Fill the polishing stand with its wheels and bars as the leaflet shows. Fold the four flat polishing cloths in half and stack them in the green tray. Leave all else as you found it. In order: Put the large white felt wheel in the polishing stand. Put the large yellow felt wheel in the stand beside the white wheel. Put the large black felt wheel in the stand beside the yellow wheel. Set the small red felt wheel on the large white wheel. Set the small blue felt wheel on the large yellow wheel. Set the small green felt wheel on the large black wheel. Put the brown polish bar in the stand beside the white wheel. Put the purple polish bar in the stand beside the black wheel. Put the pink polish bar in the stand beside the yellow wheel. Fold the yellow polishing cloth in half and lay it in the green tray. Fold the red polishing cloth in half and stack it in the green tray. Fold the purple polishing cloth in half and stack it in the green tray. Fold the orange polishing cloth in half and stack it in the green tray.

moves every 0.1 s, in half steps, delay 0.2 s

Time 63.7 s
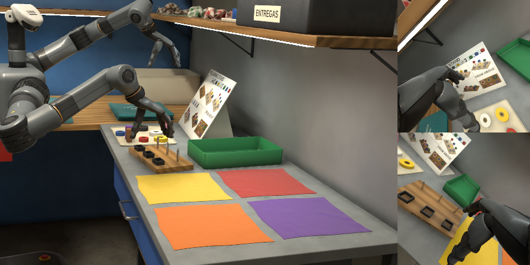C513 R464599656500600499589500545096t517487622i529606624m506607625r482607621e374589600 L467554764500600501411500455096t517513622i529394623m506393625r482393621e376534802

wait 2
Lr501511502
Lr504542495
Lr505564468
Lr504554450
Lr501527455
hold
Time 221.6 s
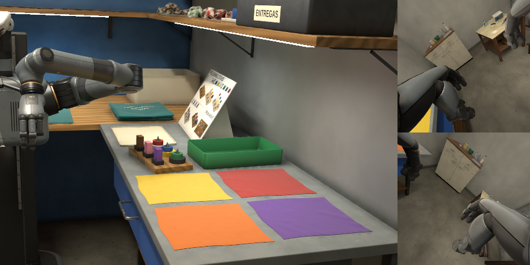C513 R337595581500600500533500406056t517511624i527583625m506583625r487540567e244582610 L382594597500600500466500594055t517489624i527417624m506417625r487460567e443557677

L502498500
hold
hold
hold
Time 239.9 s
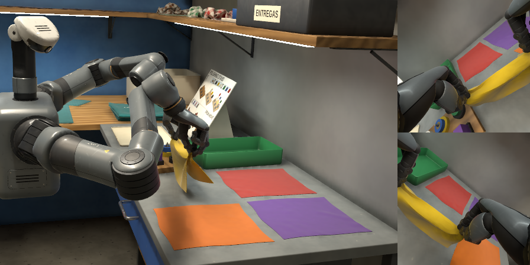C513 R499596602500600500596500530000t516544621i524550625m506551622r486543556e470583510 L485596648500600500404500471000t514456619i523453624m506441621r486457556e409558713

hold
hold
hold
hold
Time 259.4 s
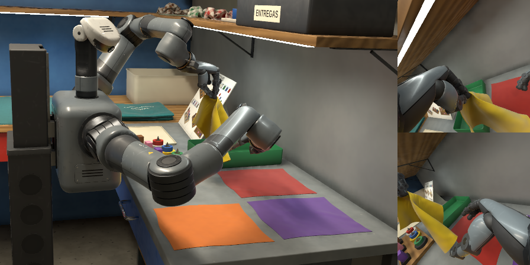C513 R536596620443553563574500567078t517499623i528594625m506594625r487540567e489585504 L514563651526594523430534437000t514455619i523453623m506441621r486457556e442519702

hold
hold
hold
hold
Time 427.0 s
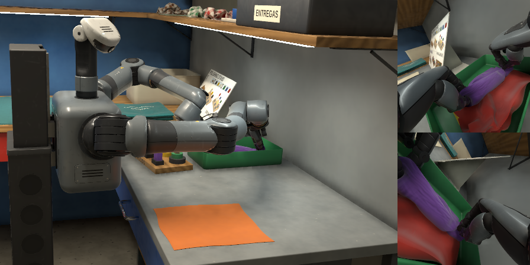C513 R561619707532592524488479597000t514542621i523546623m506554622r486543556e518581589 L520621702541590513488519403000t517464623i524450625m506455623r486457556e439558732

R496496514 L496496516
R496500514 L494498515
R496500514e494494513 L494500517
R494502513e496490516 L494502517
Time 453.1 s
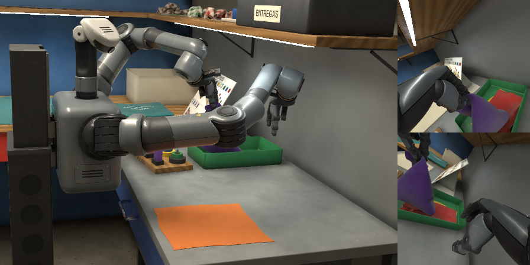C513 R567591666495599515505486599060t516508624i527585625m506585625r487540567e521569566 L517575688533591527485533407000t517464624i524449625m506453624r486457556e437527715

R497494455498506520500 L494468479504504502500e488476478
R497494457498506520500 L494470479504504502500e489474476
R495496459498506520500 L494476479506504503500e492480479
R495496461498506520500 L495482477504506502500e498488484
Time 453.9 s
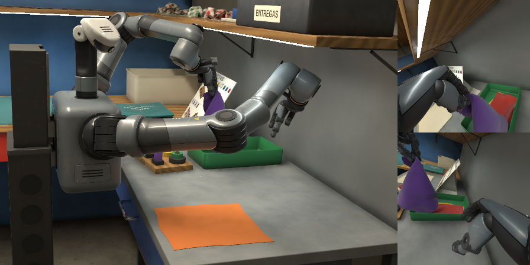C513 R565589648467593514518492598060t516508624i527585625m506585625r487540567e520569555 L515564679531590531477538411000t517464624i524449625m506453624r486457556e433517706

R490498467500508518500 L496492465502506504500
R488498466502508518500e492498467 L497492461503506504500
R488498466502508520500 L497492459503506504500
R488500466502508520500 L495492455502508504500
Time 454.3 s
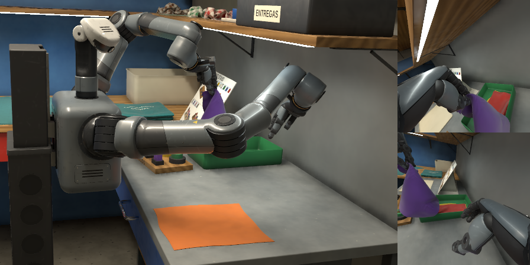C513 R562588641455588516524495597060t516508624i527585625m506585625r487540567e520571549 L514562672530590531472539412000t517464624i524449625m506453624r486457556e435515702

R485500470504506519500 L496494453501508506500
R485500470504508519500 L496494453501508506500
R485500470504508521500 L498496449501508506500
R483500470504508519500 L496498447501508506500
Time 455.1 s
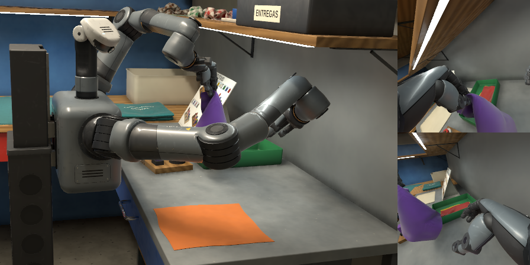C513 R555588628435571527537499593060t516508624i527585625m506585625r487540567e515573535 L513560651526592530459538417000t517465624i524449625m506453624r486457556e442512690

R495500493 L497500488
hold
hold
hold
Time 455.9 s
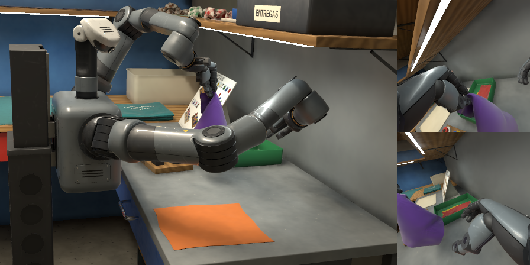C513 R554588626432567529539500592060t516508624i527585625m506585625r487540567e513574531 L512560646525592529457538418000t517464624i524449625m506453624r486457556e443511686

hold
hold
hold
hold
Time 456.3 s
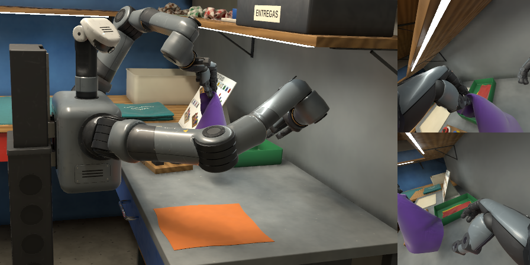C513 R554588626432567529539500592060t516508624i527585625m506585625r487540567e513574531 L512560646525592529457538418000t517464624i524449625m506453624r486457556e443511686

hold
hold
hold
hold
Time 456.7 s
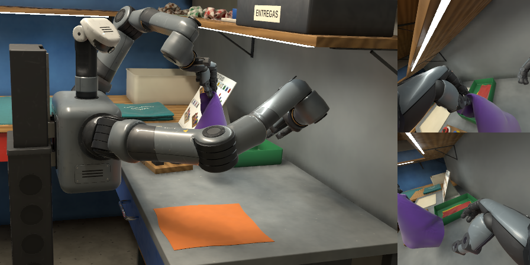C513 R554588626432567529539500592060t516508624i527585625m506585625r487540567e513574531 L512560646525592529457538418000t517464624i524449625m506453624r486457556e443511686

hold
hold
hold
hold
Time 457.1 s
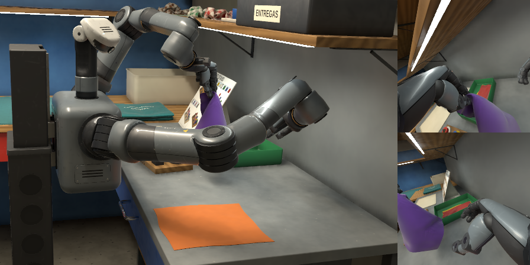C513 R554588626432567529539500592060t516508624i527585625m506585625r487540567e513574531 L512560646525592529457538418000t517464624i524449625m506453624r486457556e443511686

hold
hold
hold
hold
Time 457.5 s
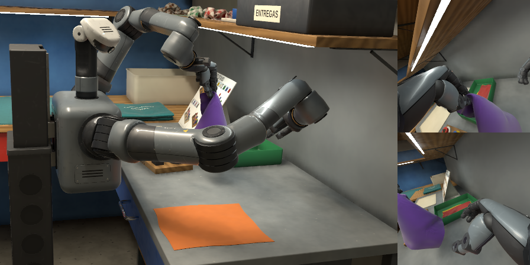C513 R554588626432567529539500592060t516508624i527585625m506585625r487540567e513574531 L512560646525592529457538418000t517464624i524449625m506453624r486457556e443511686

hold
hold
hold
hold
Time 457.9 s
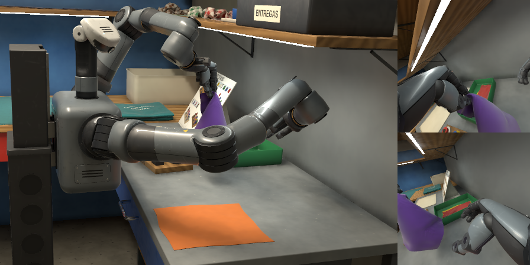C513 R554588626432567529539500592060t516508624i527585625m506585625r487540567e513574531 L512560646525592529457538418000t517464624i524449625m506453624r486457556e443511686

hold
hold
hold
hold
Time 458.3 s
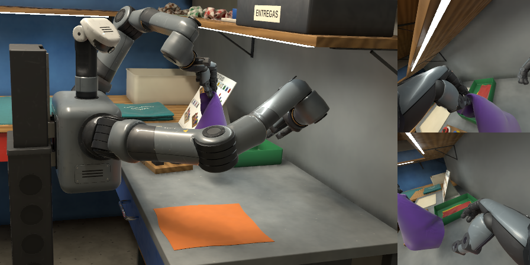C513 R554588626432567529539500592060t516508624i527585625m506585625r487540567e513574531 L512560646525592529457538418000t517464624i524449625m506453624r486457556e443511686

hold
hold
hold
hold
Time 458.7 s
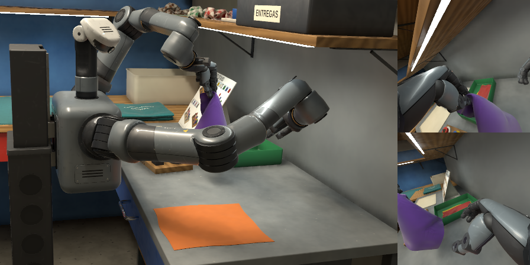C513 R554588626432567529539500592060t516508624i527585625m506585625r487540567e513574531 L512560646525592529457538418000t517464624i524449625m506453624r486457556e443511686

hold
hold
hold
hold
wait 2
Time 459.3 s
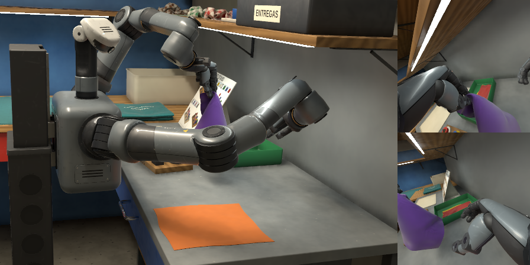C513 R554588626432567529539500592060t516508624i527585625m506585625r487540567e513574531 L512560646525592529457538418000t517464624i524449625m506453624r486457556e443511686

hold
R500498502500496500500 L500500498500506500500
R498498504500494500500 L498500498500512500500
R497496506500492500500 L496500500500516500500
R497496506500490500500 L496500500500520500500
R497496508502488500500 L496500498500524500500
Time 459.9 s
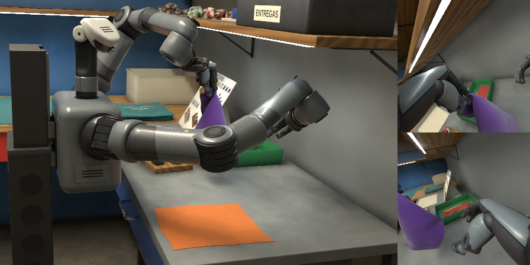C513 R553588626431567528537500593060t516508624i527585625m506585625r487540567e513574532 L513560646527592528453538420000t517464624i524449625m506453624r486457556e442512687

R497496508502488500500 L496500498500524500500
R495494509502486500500 L496500498500526500500
R493494509502486500500 L496500500500526500500
R493496509502486502500 L496500500500526500500
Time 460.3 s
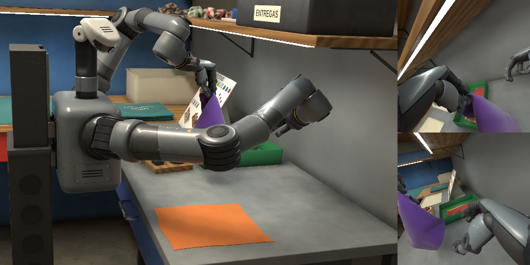C513 R553587627429567523529499596060t516508624i527585625m506585625r487540567e516575536 L512560645531592523440538429000t517464624i524449625m506453624r486457556e439512693

R495496509502486502500 L496500500500526500500
R495498509500486500500 L496500498500526500500
R493498509500486500500 L496500498500524500500
R493498509502488500500 L496500500500524500500
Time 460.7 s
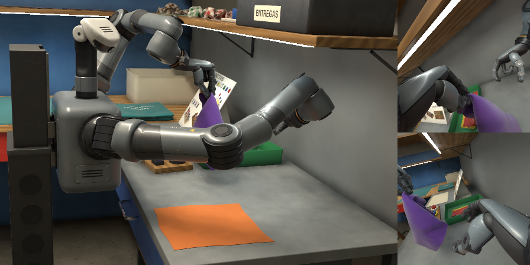C513 R552586629426566516519498598060t516508624i527585625m506585625r487540567e518575542 L511560645535592517427538443000t517464624i524449625m506453624r486457556e435515701

R493498509502486500500 L496500498498526500500
R493500509502486500500 L496500498498526500500
R493500511502486500500 L496500500500526500500e476516529
R491500509502486500500 L496500498500526500500
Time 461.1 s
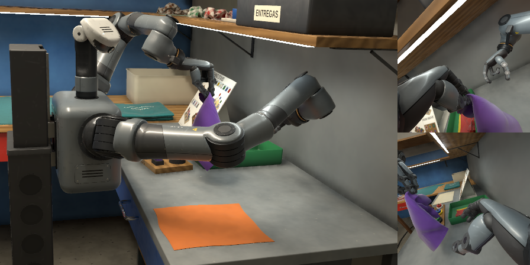C513 R550586631425566509509497600060t516508624i527585625m506585625r487540567e519575547 L511560644537592510418538457000t517464624i524450625m506454624r486457556e431518708

R487500507500486502500e504492521 L496500498500526500500
R485500508500486502500 L496500498500526500500
R485498508502486500500 L496500500500526500500
R483500508502484500500 L498500500498526500500
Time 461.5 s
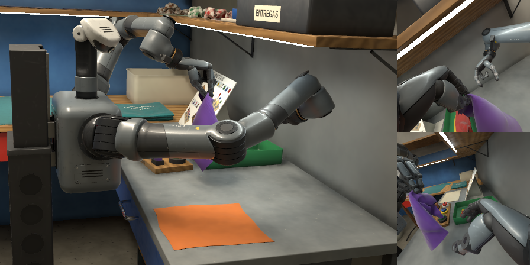C513 R548586632424565501498496600060t516508624i527585625m506585625r487540567e520575552 L510560643539592503411538474000t517464624i524450625m506454624r486457556e427522714

R483500508502486500500 L498500498498526500500
R481500508502486502500 L498500498500526500500
R479500506502486502500 L498500498500524500500
R479500506502486500500 L498500498500522500500
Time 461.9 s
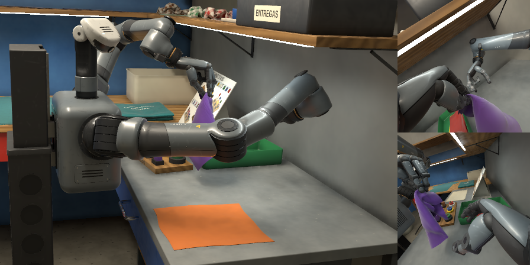C513 R545586634424565494488495599060t516508624i527585625m506585625r487540567e521575556 L510560643538592496408538490000t517464624i524450625m506454624r486457556e423527721

R481500506502486500500 L496500498500522500500
R485498504500490500500 L498500500500518500500
R489498505500494500500 L498500500500512500500
hold
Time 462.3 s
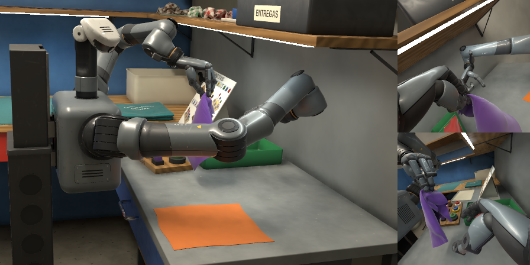C513 R540586635425564486477493597060t516508624i527585625m506585625r487540567e521576559 L509560642537592488408538508000t517464624i524450625m506454624r486457556e421532725

R498500500
hold
hold
hold
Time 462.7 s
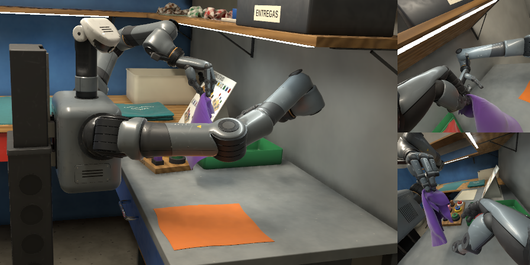C513 R539586635425564484474493596060t516508624i527585625m506585625r487540567e521576560 L509560641536592487408538513000t517464624i524450625m506454624r486457556e420533726

hold
hold
hold
hold
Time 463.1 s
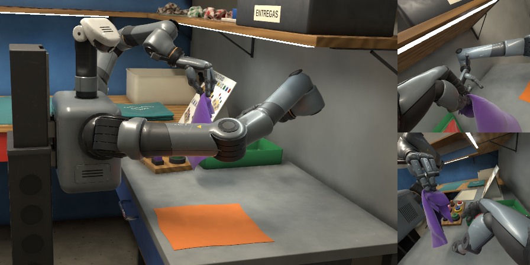C513 R539586635425564484474493596060t516508624i527585625m506585625r487540567e521576560 L509560642536592487408538513000t517464624i524450625m506454624r486457556e420533726

hold
hold
hold
hold
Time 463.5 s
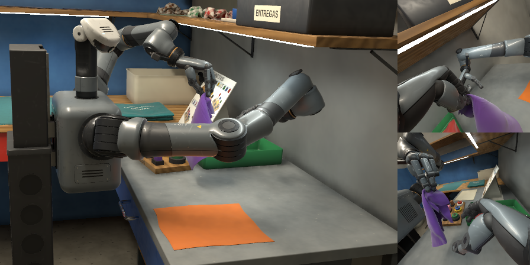C513 R539586635425564485474493596060t516508624i527585625m506585625r487540567e521576560 L509560642536592487408538513000t517464624i524450625m506454624r486457556e420533726

hold
hold
hold
hold
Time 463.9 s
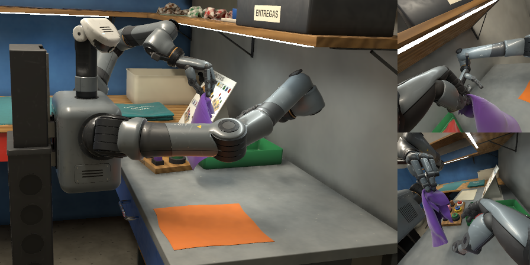C513 R539586635425564485474493596060t516508624i527585625m506585625r487540567e521576560 L509560642536592487408538513000t517464624i524450625m506454624r486457556e420533726

hold
hold
hold
hold
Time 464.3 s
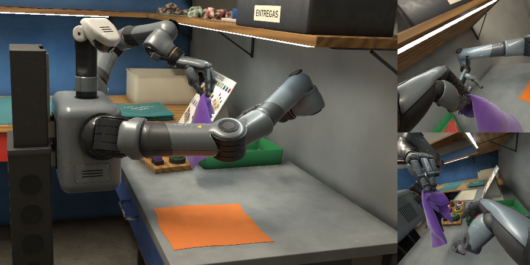C513 R539586635425564485474493596060t516508624i527585625m506585625r487540567e521576560 L509560642536592487408538513000t517464624i524450625m506454624r486457556e420533726

hold
hold
hold
hold
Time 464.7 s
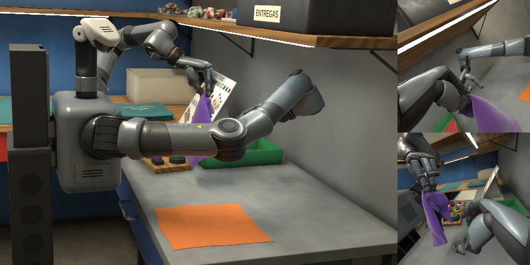C513 R539586635425564485474493596060t516508624i527585625m506585625r487540567e521576560 L509560642536592487408538513000t517464624i524450625m506454624r486457556e420533726

hold
hold
hold
hold
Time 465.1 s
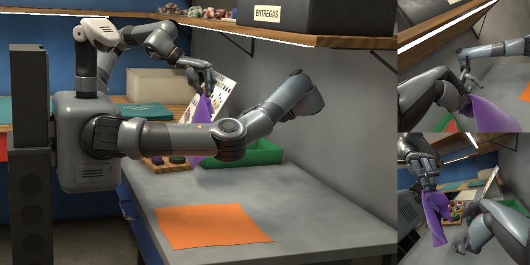C513 R539586635425564485474493596060t516508624i527585625m506585625r487540567e521576560 L509560642536592487408538513000t517464624i524450625m506454624r486457556e420533726

hold
R492504499498500500500
R486510496496498502500
R479514493496498502500
R473518493494500499500
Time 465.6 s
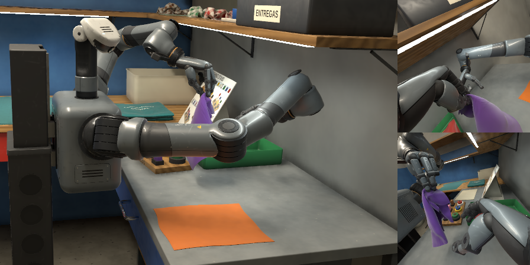C513 R538586635425564484474494596060t516508624i527585625m506585625r487540567e521576559 L509560642536592487408538513000t517464624i524450625m506454624r486457556e420533726

R470520494492500499500
R470520494492498499500
R470520494494498499500e497502477
R468520494494498499500
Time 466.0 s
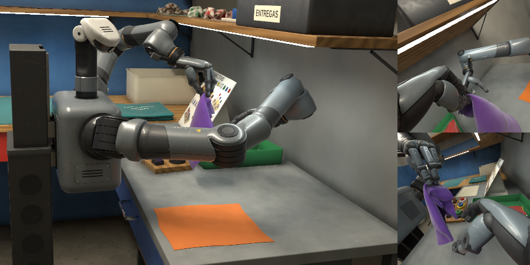C513 R532590634425563480473499596060t516508624i527585625m506585625r487540567e521578555 L509560641536592487408538513000t517464624i524450625m506454624r486457556e420533726

R469520492492498501500
R471520492492498501500
R470520494494500499500
R470518494494500499500
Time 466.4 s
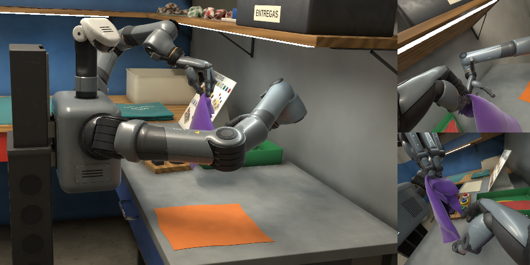C513 R525595632426562475471504596060t516508624i527585625m506585625r487540567e520579550 L509560641536592487408538513000t517464624i524450625m506454624r486457556e420533726

R478514495494498499500
R488508497
R494504499
hold
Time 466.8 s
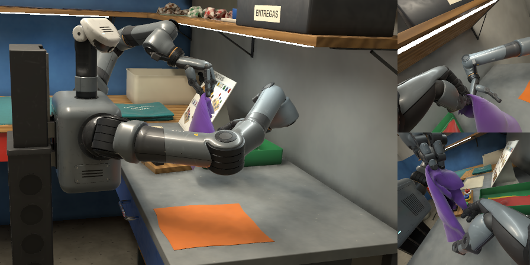C513 R520598631426561472471508595060t516508624i527585625m506585625r487540567e519580547 L509560641536592487408538513000t517464624i524450625m506454624r486457556e420533726

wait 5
Rt500501500i500499500m500498500
Rt500504500i500496500m500495500
hold
R498500500t500504500i500496500m500495500
Rt500504500i500495500m500494500
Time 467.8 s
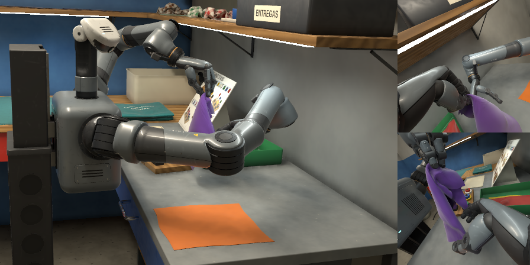C513 R519599631426561472471508595056t516510624i527583625m506582625r487540567e519581546 L509560642536592487408538513000t517464624i524450625m506454624r486457556e420533726

Ri500495500m500494500
Rt500504500i500495500m500494500
Rt500504500i499495500m500494500
Rt500504500i499494500m500494500
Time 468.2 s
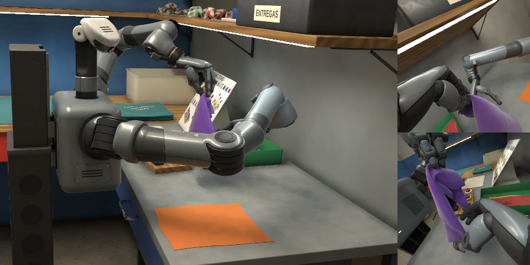C513 R519599631426561472471508595046t516514624i526577625m506576625r487540567e519581546 L509560641536592487408538513000t517464624i524450625m506454624r486457556e420533726

Rt500505500i499494500m500494500
Rt500505500i499494500m500494500
Rt500505500i499494500m500494500
Rt500505500i499494500m500494500
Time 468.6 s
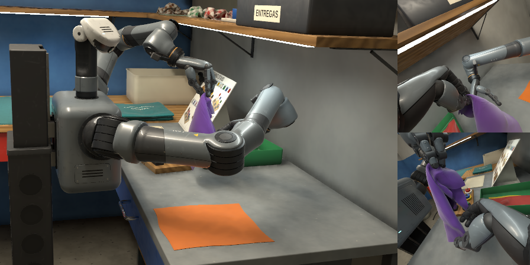C513 R519599631426561472471508595034t517519624i526570625m506568625r487540567e519581546 L509560642536592487408538513000t517464624i524450625m506454624r486457556e420533726

Rt500506500i499494500m500494500
Rt500506500i499493500m500494500
Rt500506500i499493500m500494500
Rt500506499i499493499m500494499
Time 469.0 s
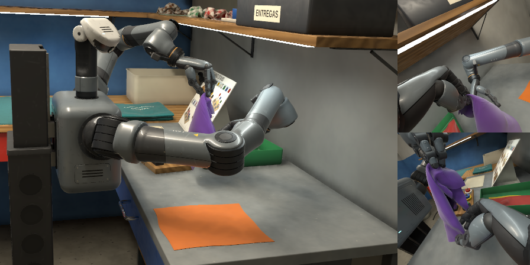C513 R519599631426561472471508595023t517524624i525564625m506562625r487540567e519581546 L509560642536592487408538513000t517464624i524450625m506454624r486457556e420533726

Rt500506499i499493499m500494499
Rt500506500i499494500m500494500
Ri500495500m500495500
Rt500504500i499494499m500495500
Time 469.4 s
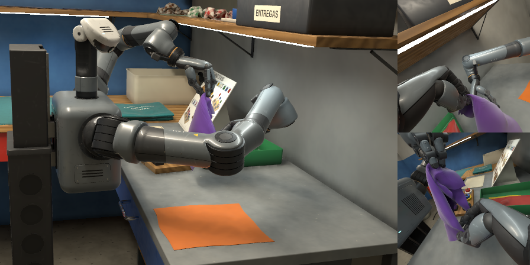C513 R519599631426561472471508595006t517532623i524555625m506554624r487540567e519581546 L509560642536592487408538513000t517464624i524450625m506454624r486457556e420533726

Rt500506500i499494499m500495500
Rt500506500
Rt501507499
Rt502513496i499493498m500493496r500500499
